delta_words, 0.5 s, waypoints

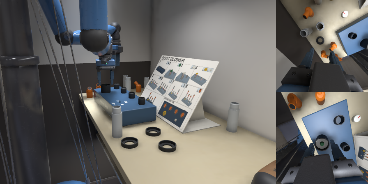R -173 205 1054, -3 99 10, 96 0 27, 56. L -144 134 1294, 0 100 0, -27 0 -96, 54. Base. Camera 330, 0 24 97, 100 -1 0

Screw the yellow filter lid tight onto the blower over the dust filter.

R right 6 up 14 away 7 tipnear 1 cw 7 tipleft 1 open 24 L right 0 B500500500
